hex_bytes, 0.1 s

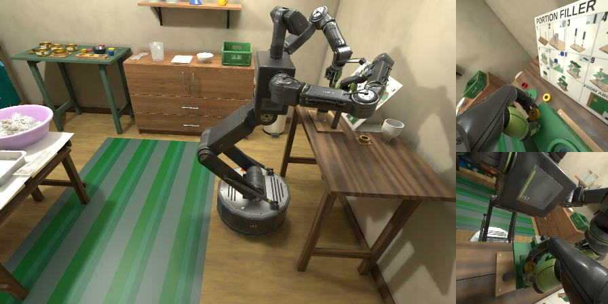R 591 493 1131, 0 100 0, -78 0 62, 20, tips 15 29 124, 24 64 125, 6 64 125, -10 40 62, -22 39 56. L 596 493 1302, 0 100 1, -29 1 -96, 18, tips 15 -30 124, 24 -64 125, 5 -61 124, -10 -40 63, -21 -40 57. Base. Camera 1476, 2 60 80, 100 -3 0

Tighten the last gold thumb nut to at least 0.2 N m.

8078007FB804801A36F2A7FF80F7F98008008008008008008008008008008008007FB7FB7FF7F8802A3CFAA80181880B8008008008027F480C8008008008018047ED800800800
